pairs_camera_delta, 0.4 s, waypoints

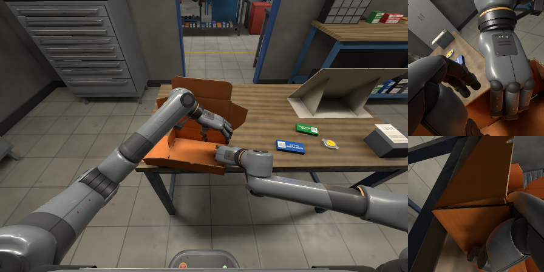R 91 92 674, 14 9 99, -96 -22 16, 3, tips 13 38 123, 24 56 123, 6 58 123, -14 60 120. L 51 13 633, 18 65 74, -97 0 23, 71, tips 16 -3 123, 28 -90 125, 6 -90 124, -16 -90 121. Base. Head 0 49. Camera 1391, 0 -66 -75

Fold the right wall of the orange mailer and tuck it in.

R: position x=+0 y=+0 z=-1 rotation rx=+0.1 ry=-0.2 rz=+0.1 grip=-3 thumb thumb_x=+9 thumb_y=+38 thumb_z=-21 index index_x=-1 index_y=-18 index_z=-9 middle middle_x=+0 middle_y=-7 middle_z=-3 ring ring_x=+0 ring_y=-5 ring_z=-2 | L: position x=-3 y=+8 z=+11 rotation rx=-2.0 ry=-1.2 rz=-0.6 grip=+1 thumb thumb_x=+0 thumb_y=+0 thumb_z=+0 index index_x=+0 index_y=+0 index_z=+0 middle middle_x=+0 middle_y=+0 middle_z=+0 ring ring_x=+0 ring_y=+0 ring_z=+0 | base forward=+0 left=+0 turn_left=+0.0
